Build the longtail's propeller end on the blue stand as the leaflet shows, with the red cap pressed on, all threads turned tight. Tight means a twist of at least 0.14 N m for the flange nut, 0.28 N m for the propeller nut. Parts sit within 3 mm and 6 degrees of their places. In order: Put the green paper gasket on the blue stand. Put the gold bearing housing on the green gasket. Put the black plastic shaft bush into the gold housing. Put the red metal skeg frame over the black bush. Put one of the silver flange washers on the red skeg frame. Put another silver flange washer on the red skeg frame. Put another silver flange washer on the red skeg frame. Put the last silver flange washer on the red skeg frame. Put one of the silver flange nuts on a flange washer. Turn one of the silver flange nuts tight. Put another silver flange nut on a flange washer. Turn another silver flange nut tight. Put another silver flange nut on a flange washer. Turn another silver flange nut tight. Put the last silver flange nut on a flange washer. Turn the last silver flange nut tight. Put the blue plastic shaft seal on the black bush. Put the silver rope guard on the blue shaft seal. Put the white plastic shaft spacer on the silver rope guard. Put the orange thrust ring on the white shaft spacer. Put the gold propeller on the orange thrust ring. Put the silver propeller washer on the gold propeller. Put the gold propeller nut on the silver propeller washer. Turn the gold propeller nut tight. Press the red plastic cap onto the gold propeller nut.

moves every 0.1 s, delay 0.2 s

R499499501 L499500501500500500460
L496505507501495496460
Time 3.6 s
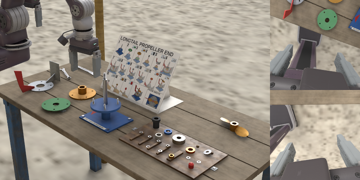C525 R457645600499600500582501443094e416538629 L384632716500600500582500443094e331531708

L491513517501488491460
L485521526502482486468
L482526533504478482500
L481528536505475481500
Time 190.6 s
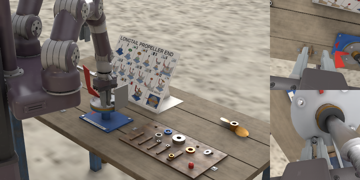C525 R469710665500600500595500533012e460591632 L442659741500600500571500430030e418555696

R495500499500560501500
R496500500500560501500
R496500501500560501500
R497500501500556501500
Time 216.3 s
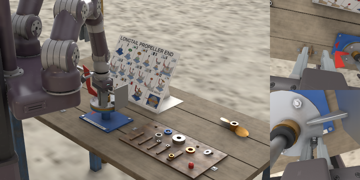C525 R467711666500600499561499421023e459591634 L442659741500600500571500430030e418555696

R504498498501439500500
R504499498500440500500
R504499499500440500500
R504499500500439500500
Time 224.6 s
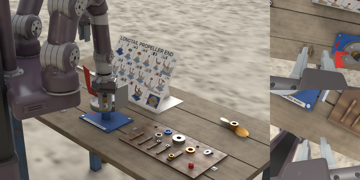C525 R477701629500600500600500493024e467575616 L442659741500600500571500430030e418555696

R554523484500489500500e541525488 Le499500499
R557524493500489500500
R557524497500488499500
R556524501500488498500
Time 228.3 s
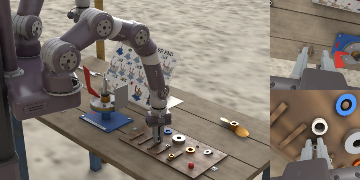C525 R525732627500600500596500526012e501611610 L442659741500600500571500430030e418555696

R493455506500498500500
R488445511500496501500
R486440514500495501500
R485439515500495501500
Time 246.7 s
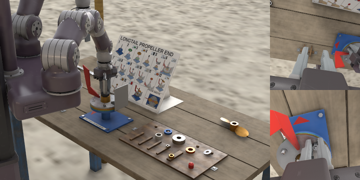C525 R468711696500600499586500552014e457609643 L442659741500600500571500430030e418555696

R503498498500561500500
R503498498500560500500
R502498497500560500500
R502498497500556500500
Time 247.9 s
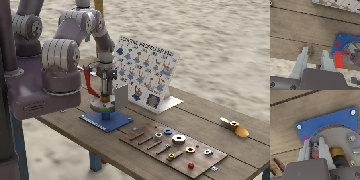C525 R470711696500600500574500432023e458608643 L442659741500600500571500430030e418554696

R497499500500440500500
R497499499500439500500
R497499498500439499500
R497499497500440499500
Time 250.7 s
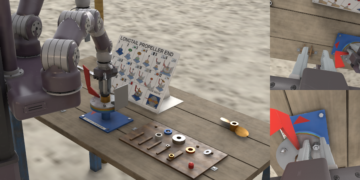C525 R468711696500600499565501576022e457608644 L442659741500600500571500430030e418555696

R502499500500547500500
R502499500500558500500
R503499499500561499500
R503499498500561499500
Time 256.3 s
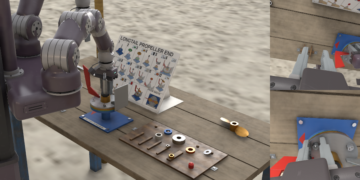C525 R469711696500600499598500479022e458608644 L442659741500600500571500430030e418555695

R496499498500440500500
R497499497500440500500
R497499497500443500500
R498499498500464500500
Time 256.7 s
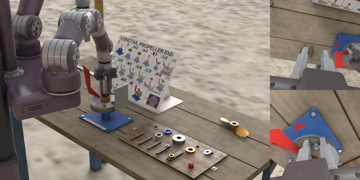C525 R468711696500600499584500554022e457608644 L442659741500600500571500430030e418555696

R500499499501491500478
R501499499501523500500
R502499500500547500500
R503499500499558500500e500507498 Le500500501
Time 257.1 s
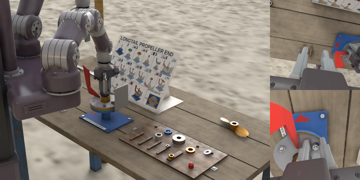C525 R468711696500600500573500568013e457608644 L442659741500600500571500430030e418555696

R503499499500560500500
R503499499500561500500
R503499498500561500500
R503499497500561500500
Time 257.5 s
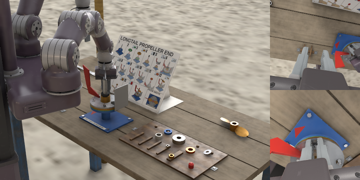C525 R469711696500600499599500488012e458609643 L442659741500600500571500430030e418554696

R502499497500556500500
R501499497500535500500
R500499498500509500510
R499499499500478499500
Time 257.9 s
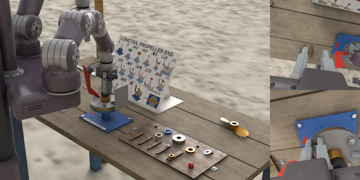C525 R470711696500600499564500423013e458609643 L442659741500600500571500430030e418554696

R498499500500453499500
R496499500500441500500
R496499500500440500500
R497499499500440500500
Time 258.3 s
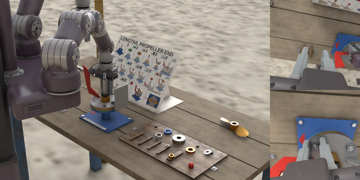C525 R469711696500600499598500480022e458609643 L442659741500600500571500430030e418554696

R497499498500439500500
R496499497500439500500
R497498497501444500500
R498498498500465500500
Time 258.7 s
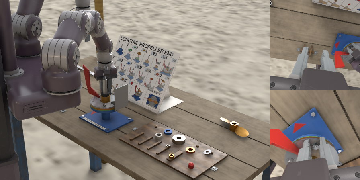C525 R468711696500600499584500554022e457609644 L442659741500600500571500430030e418554696

R500499498500491500478
R501500499500522500500
R502499500500547500500
R503499500500559500500
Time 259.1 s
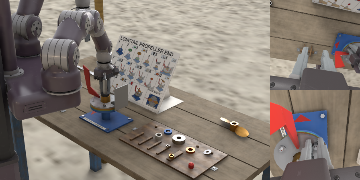C525 R468711696500600499573500568014e457609644 L442659741500600500571500430030e418554696

R503499499500561500500
R503499498500560500500
R503500498500560500500
R503500497500560500500
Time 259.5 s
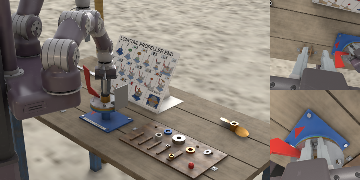C525 R469711696500600499599500488014e458609644 L442659741500600500571500430030e418554696

R502500496500556500500
R501499497500536500500
R500499498500514500500
hold
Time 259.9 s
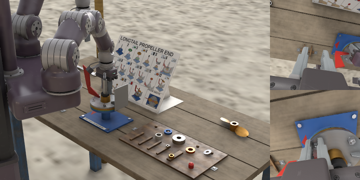C525 R470711696500600499565499424014e458609643 L442659741500600500571500430030e418554696

hold
R499499499500480500510
R498499500500461500509
R497499500500453500500
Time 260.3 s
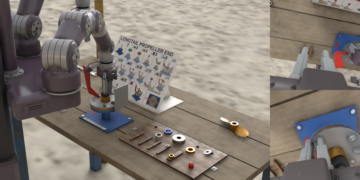C525 R470711696500600499576499436024e458609643 L442659741500600500571500430030e418554696

R497499499500453500500
R497499499500453500500
R497499499501453500500
R497499498501452500500
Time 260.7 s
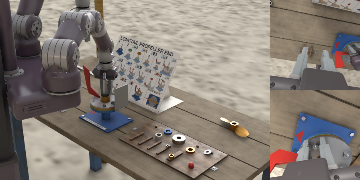C525 R469711696500600499600500491023e458609644 L442659741500600500571500430030e418554696

R498499498500456500500
R499499499500472500500
R499499499500493500478
R500499499500518500500
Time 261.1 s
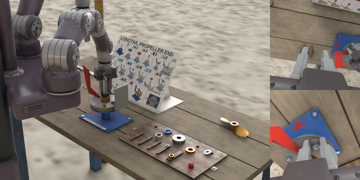C525 R468711696500600499588500548023e457609644 L442659741500600500571500430030e418554696

R502499499500537500500
R502499499500546500500
R502499498500547500500
R502499498500547500500
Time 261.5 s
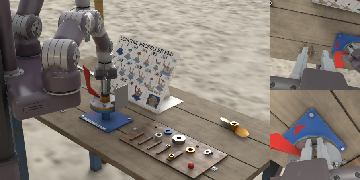C525 R469711696500600499600500506012e458609644 L442659741500600500571500430030e418554696

R502499497500548500500
R502499497500547500500
R501499497500544500500
R501499497500528500500
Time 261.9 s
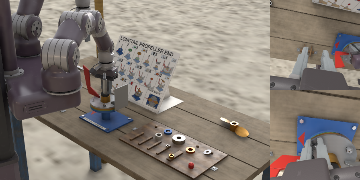C525 R470711696500600499580500440012e458609644 L442659741500600500571500430030e418554696

R500499498
R500499498500502500500
hold
R499499498500500500510
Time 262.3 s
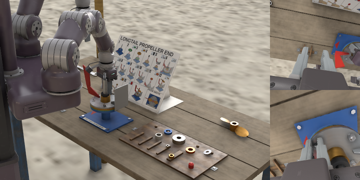C525 R470711696500600499563499423012e458609644 L442659741500600500571500430030e418554696

hold
hold
hold
R500499499500497500500
R499499500500481500500
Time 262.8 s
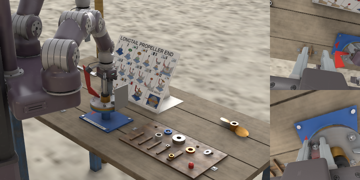C525 R470711695500600499563499423022e458609644 L442659741500600500571500430030e418554696

R498498500500462500500
R497498500500453500500
R497499500500452500500
R497499499501451500500
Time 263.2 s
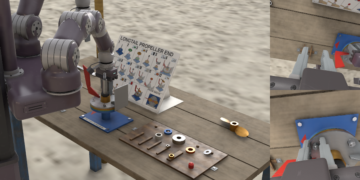C525 R470711696500600499587499451022e458609644 L442659741500600500571500430030e418554696

R498499499501454500500
R499499498500471500500
R499499498500490500478
hold
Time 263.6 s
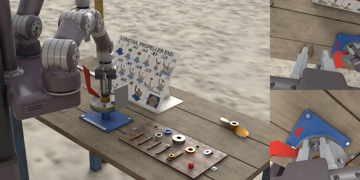C525 R469711696500600499599500515022e458609644 L442659741500600500571500430030e418554696

hold
hold
R500499499500502500500
R500499499500514500500
R501499499500526500500
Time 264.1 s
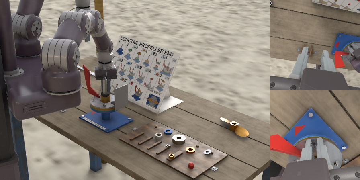C525 R469711696500600499598500518012e458609644 L442659741500600500571500430030e418554696

R501499499500532500500
R502499498500534500500
R502499498500534500500
R501499498500532500500
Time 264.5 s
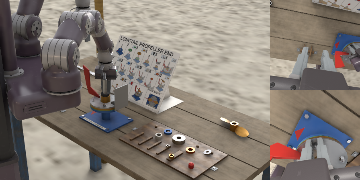C525 R469711696500600499598500483013e458609644 L442659741500600500571500430030e418554696

R501499498500521499500
hold
hold
hold
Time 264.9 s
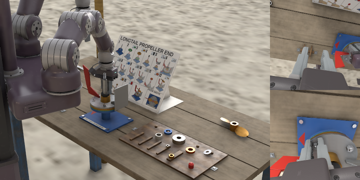C525 R470711696501600499586499449014e458609644 L442659741500600500571500430030e418554696

R500499499500500500510
hold
hold
R499499498
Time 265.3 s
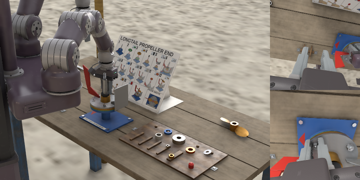C525 R470711696500600499586499448024e458609644 L442659741500600500571500430030e418554696

hold
hold
hold
R500486499
R501473498
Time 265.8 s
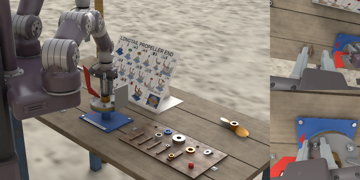C525 R470711696501600499586499448024e458609644 L442659741500600500571500430030e418554696

R508463492500496500500
R518460485500491500500
R531462478500483500500
R541467471500476500500
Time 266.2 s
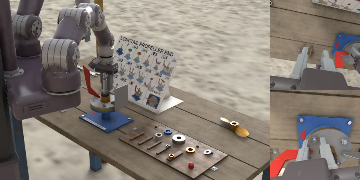C525 R474698693501600500589499454024e460596641 L442659741500600500571500430030e418554696

R546469467500472500500
R546471465499472499500
R546478462499472499500
R545488458499472499500
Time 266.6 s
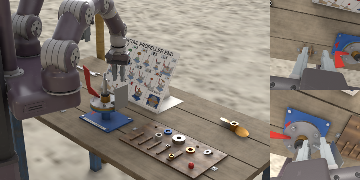C525 R492684681500600500599500489024e469582631 L442659741500600500571500430030e418555696

R543501454500472499500
R539512452500472499500
R535521451499472499500
R532527451499472499500
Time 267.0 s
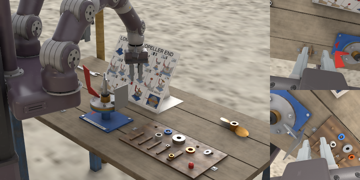C525 R509684663500600501595500530024e480578621 L442659741500600500571500430030e418555696

R528533452499472499500
R525536452500472499500
R523538453500472499500
R522540454499472499500
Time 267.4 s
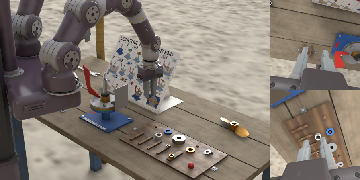C525 R521697643500600501576500565024e490584614 L442659741500600500571500430030e418555696

R520542455499472499500
R518542457500473499500
R515538461500475499500
R513531468500480499500
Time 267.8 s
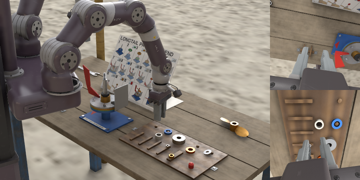C525 R529715625499600500544500590024e501596607 L442659741500600500571500430030e418555696

R508518480500488499500
R502507492
hold
hold
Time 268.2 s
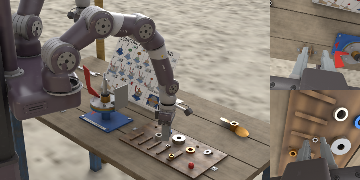C525 R533723617499600500526500597024e506603602 L442659741500600500571500430030e418554696

hold
hold
R500509499
R500518499500500499500
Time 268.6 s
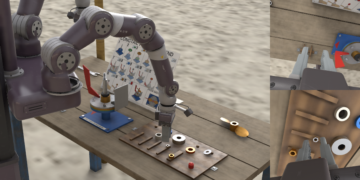C525 R533723617500600500526500597024e505603602 L442659741500600500571500430030e418555696

R500520499
R500515500
R500508499
R499502499
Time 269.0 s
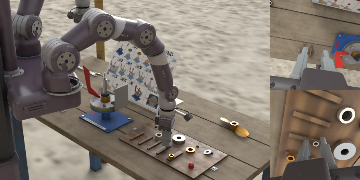C525 R533730617500600500526500597024e506610603 L442659741500600500571500430030e418555696

hold
hold
R500499499500500500476
hold
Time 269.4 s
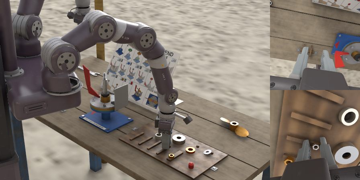C525 R533732617500600500526500597024e506611603 L442659741500600500571500430030e418555696

hold
hold
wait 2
R498486498500499500500
R495471496500498500500e492475495
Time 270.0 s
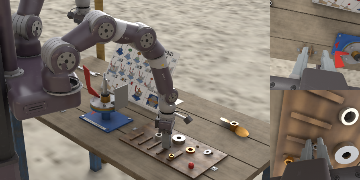C525 R533732617500600500526500597012e506611603 L442659741500600500571500430030e418555696

R487458487500492500500e489459490 Le501501501
R476451481500486500500
R463454489499483501500
R453463504499482501500
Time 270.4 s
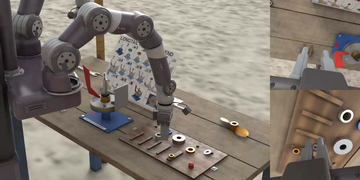C525 R528716613502600501515499599012e502594599 L442659741500600500571500430030e418555696

R447476520499482501500
R445486530500482501500
R445492536500482502500
R446496538500482502500
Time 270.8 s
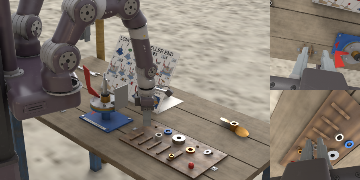C525 R505704621501600500486500599012e488581605 L442659741500600500571500430030e418555696

R446498539500482501500
R447499541501482501500
R449500543501482501500
R451500545501483501500
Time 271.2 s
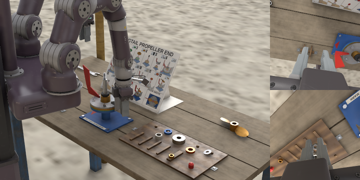C525 R486703636501600499464501593012e473579618 L442659741500600500571500430030e418555696

R453499547501483501500
R456499549501482502500
R460499552501482502500
R465500554501483501500
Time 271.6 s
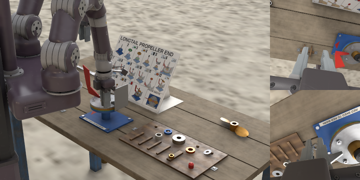C525 R465703659501600500439501579012e458582628 L442659741500600500571500430030e418555696

R472499550501484501500
R480499542501487501500
R489499525501492500500
R496499509501497500500
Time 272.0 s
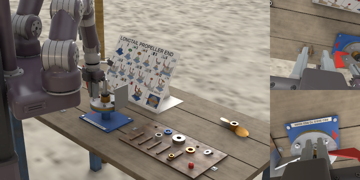C525 R455703679500600500424500565012e450589636 L442659741500600500571500430030e418555696

R499499500
hold
hold
hold
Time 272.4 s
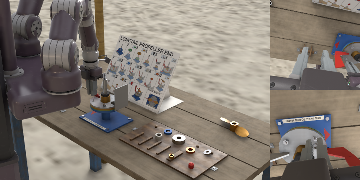C525 R454703680500600500423500564012e449590637 L442659741500600500571500430030e418554696

R499509499
R499517499
R499515499
R499508499
